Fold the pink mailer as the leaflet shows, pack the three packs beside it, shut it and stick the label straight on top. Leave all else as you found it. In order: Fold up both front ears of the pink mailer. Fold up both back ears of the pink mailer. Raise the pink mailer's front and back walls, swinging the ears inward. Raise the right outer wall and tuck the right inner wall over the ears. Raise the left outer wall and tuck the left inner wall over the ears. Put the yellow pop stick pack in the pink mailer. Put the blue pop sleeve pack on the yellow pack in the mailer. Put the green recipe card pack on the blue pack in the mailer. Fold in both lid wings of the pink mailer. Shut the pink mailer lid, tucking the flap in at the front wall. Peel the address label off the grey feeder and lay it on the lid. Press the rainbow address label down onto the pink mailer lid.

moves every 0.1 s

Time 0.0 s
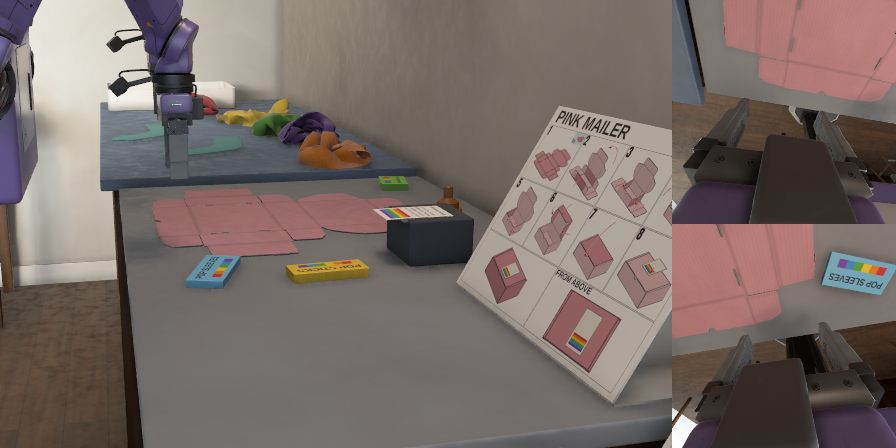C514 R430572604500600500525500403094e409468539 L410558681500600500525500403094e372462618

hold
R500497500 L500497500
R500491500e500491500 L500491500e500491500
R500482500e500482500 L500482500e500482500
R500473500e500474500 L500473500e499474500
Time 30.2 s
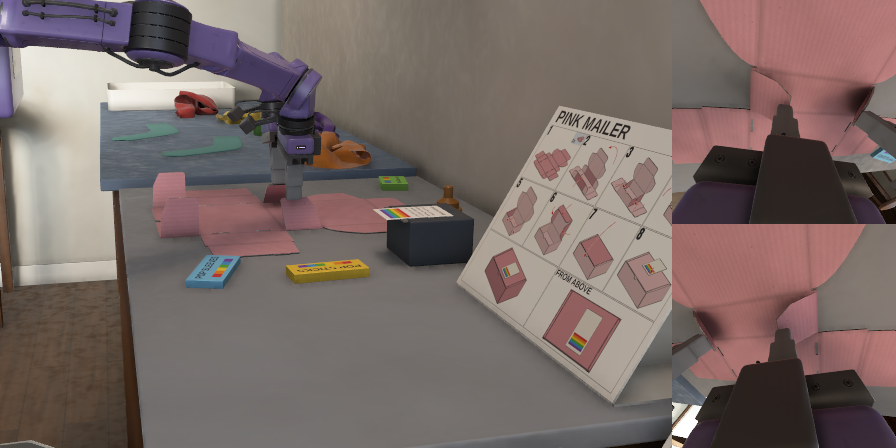C514 R476590649496598518525518405000e430514575 L467590683505598482524481405000e389515722

R453480521498497493500 L498471509507527496500
R434498528498496491500e500479495 L497486515507537495500
R426506528499496490500e500483502 L497494519507541495540
R422509526499496490500e500487510 L497499521506542496540
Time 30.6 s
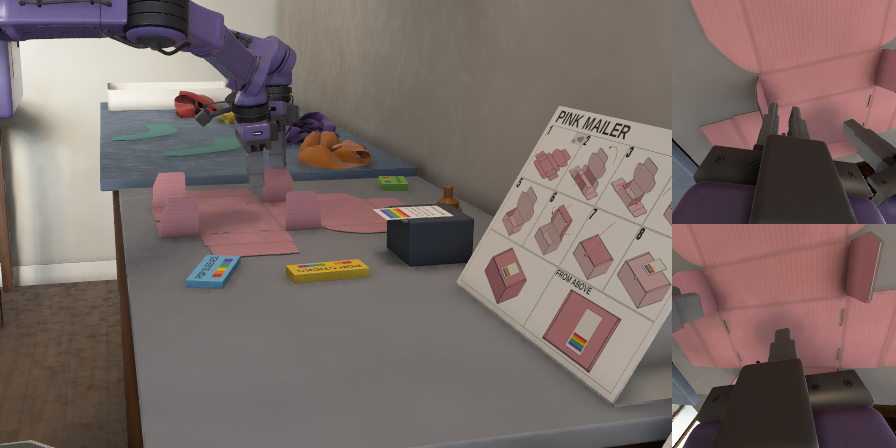C514 R458588657505599516530514406000e430506573 L467585687504599487489488401018e388511724

R421509522499496490500e499486516 L497503520507543496540e497507506
R421509518499496490500e498486524 L498508518507543496540e497510505
R421509516499496490500e497488531 L497513515507543497532
R421508517499496490500e494488541 L498516512506542498500
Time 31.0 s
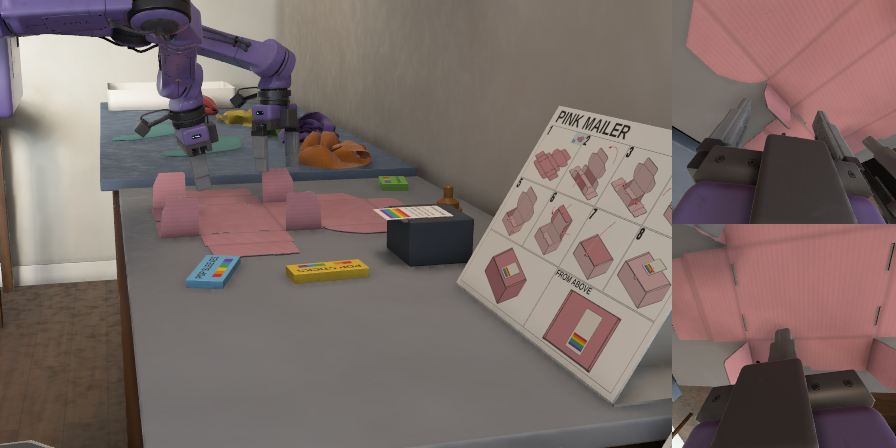C514 R432591664516598515536509407000e429502580 L466586693504600493442497418090e387513726

R421507519499496490500e490490551 L498518508506542498500
R423507523499497490500e484496562 L499520505506543499500
R428507528499497491500e478498566 L500520503507541499500
R446508527499498493500e479504555 L500516502505533500500
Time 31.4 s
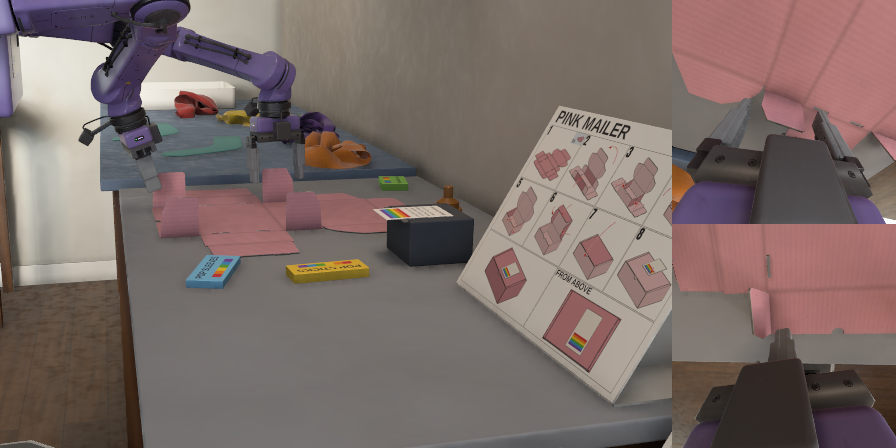C514 R406593672527595515540503408000e425500599 L466593696503600498411502455090e387517724

R467510521499498495500 L500512501504523500500
R486507512 L500505500502512500500
hold
hold
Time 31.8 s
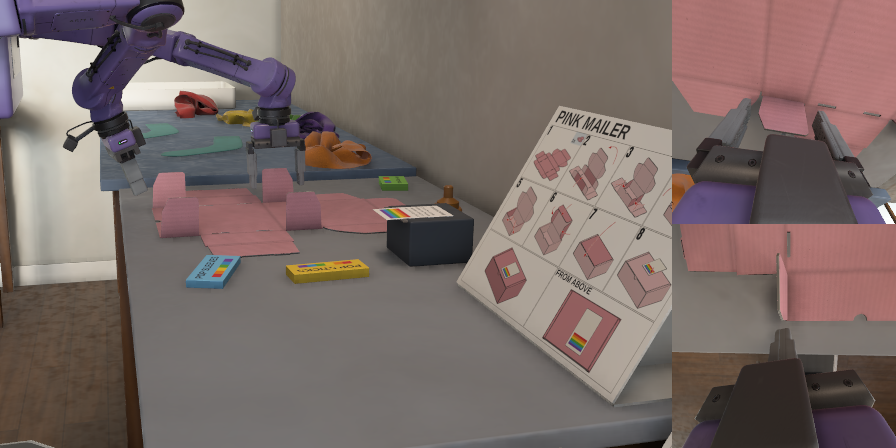C514 R398596678531594514542500409000e421501610 L466596696503600501403503475090e388519723

hold
hold
hold
hold
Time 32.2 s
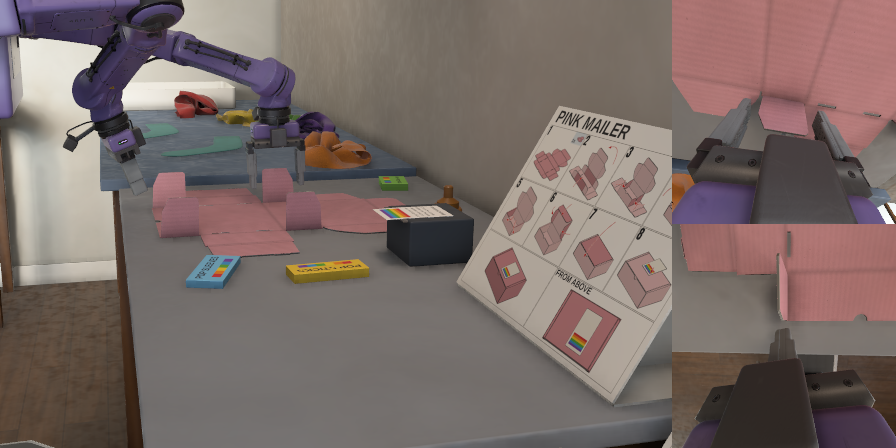C514 R398596678531594514542500409000e421501610 L465596696503600501403503474090e388519723

R507499501500500499500 L495499497
R513497503501500498500 L489497495
R516494504502500496500 L486493494
R514491504503500494500 L486490496
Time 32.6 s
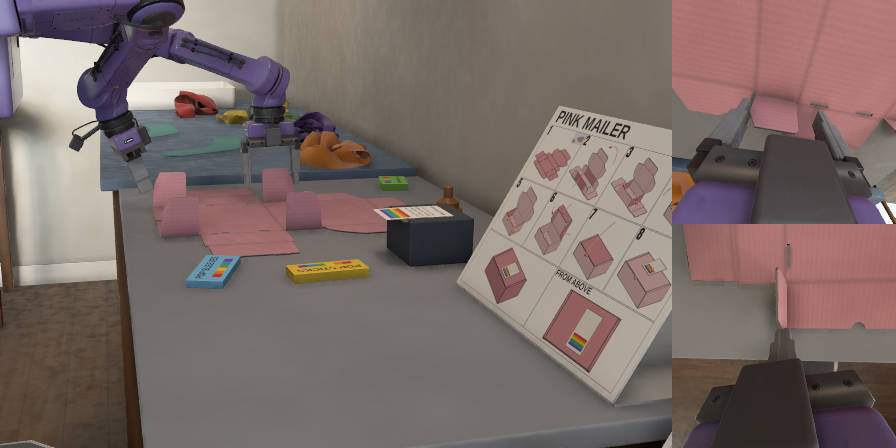C514 R401595678533593515542500409000e421501609 L463594695503600501403504474091e387518726

R515487504504500491500 L487486496
R518485504505500489500e500490498 L484485496
R524485506506500486500 L482484495499501502500
R530486507507500484500 L480485494499501504492
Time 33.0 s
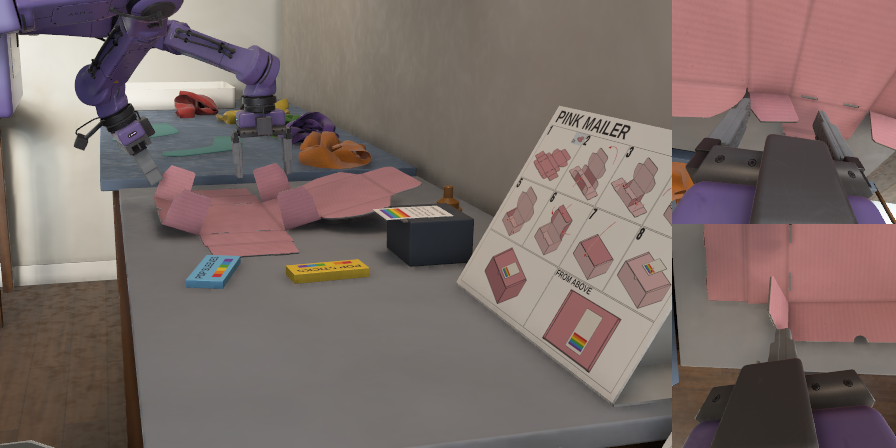C514 R407590680544587521542500409000e421497609 L458589694504600501403504475090e384514731

R533487508508501483500 L479488493498500506500
R535488508508501482500 L478491493498500507490e496496507
R535490508508501482500 L477496494498500507500e496499507
R534492508508500482500 L476499494498500507492e493500509
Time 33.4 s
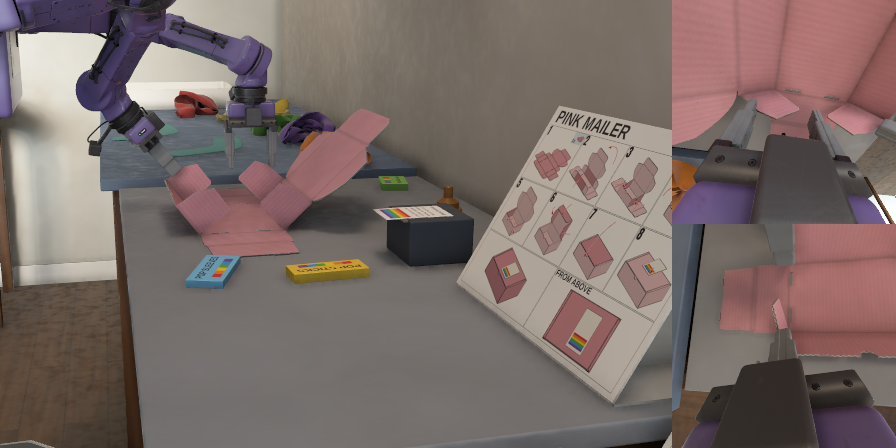C514 R417585682560575528542500409000e419494610 L451585692499600500403499475068e382511734

R533496508508500483500e499506504 L474503494498500506500
R529501507507500486500e502515501 L475507494499500506500
R521504505504500490500e505518497 L477510494499500504500
Re505518496 L480512495500500502500
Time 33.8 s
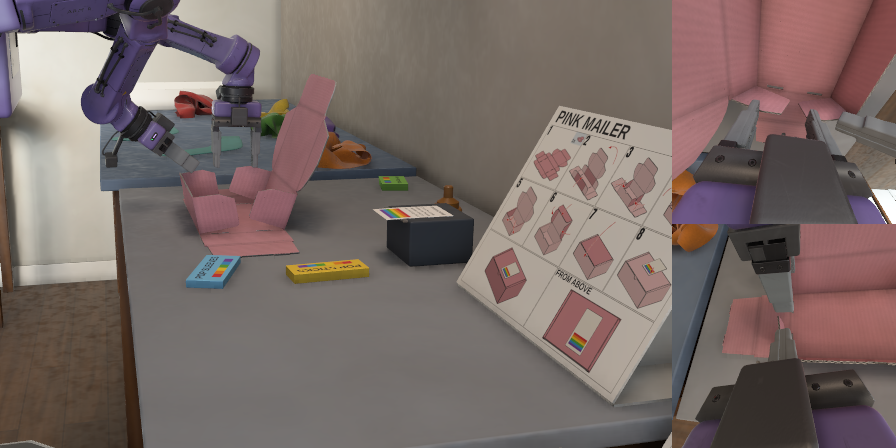C514 R425584684571562533542500409000e420497610 L444585690496600499403496474068e380511737

R506505501 L485513496500500499500
R503505500 L490513498501501498500
L494513499500500498500
R501504499 L497513500500500499494
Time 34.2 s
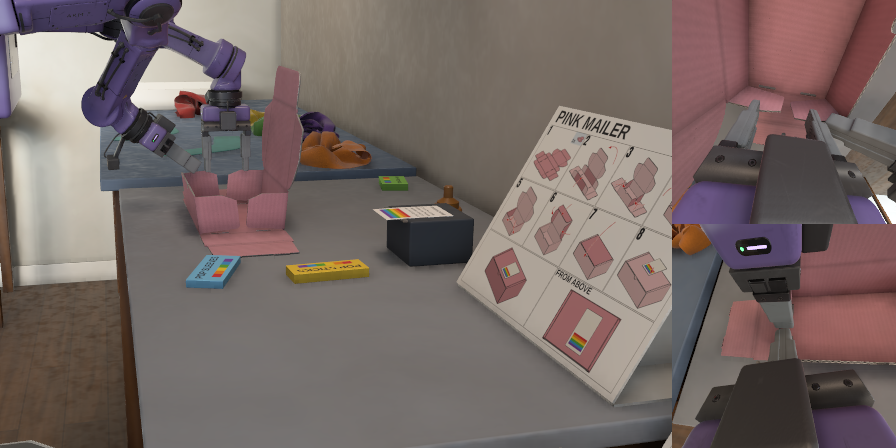C514 R426584684572561533542500409000e421499610 L440587689500600500403500475066e378511740

R496499498 L500512501500500500500
R490494492499500502500 L502512502500500500495
R497490474498501507500 L503512502
R513488454496502512500e519477449 L503511502500500501500
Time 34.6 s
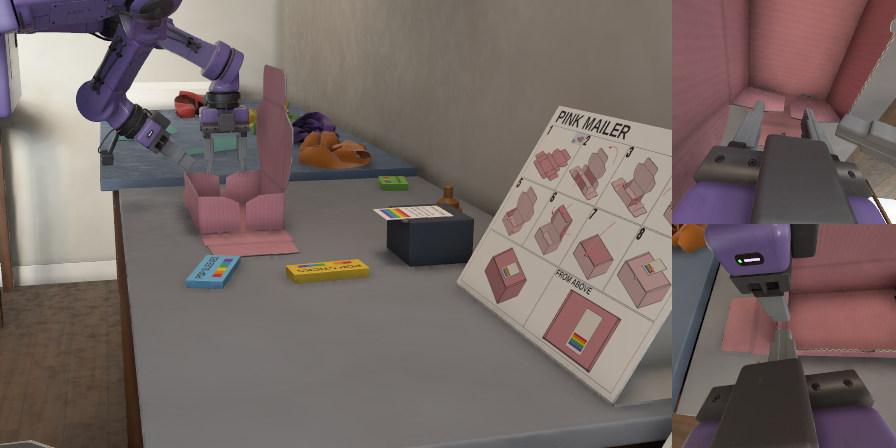C514 R424582680570564532542500409000e421497608 L440587689502600500403502475055e377511741

R529492439495503516500e523476427
R536496432494503519500
R538500431494503519500
R538502431494503519500
